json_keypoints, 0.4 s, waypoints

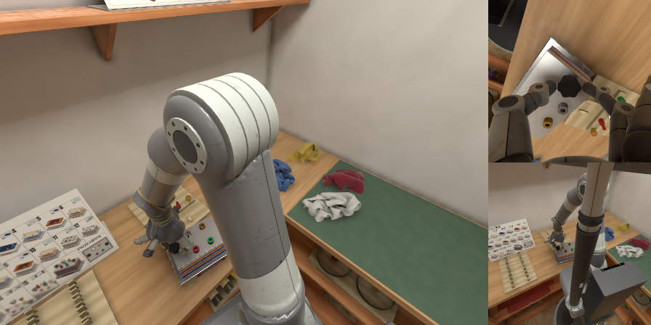R 441 112 1017, 4 3 -100, 79 61 5, 43, tips 0 -34 176, 30 123 159, 0 32 178, -30 125 157. Base. Head -35 41. Camera 9 109 1719, 62 -43 -66, -57 -82 0
{"arm": {"points": [435.9, 108.4, 1137.1, 415.9, 92.9, 1015.7, 465.9, 131.3, 1018.9], "thumb": [0.0, -34.3, 175.9], "index": [30.3, 122.7, 158.8], "middle": [0.0, 32.1, 178.0], "ring": [-30.3, 124.7, 156.8]}, "base": [0.0, 0.0, 0.000], "head": [-0.604, 0.720]}

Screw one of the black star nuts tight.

{"arm": {"points": [439.8, 106.2, 1137.0, 436.3, 81.6, 1015.6, 445.9, 143.1, 1018.8], "index": [30.3, 125.5, 156.1], "middle": [0.0, 31.7, 177.9], "ring": [-30.3, 125.5, 156.8]}, "base": [0.2, 0.0, -0.001]}
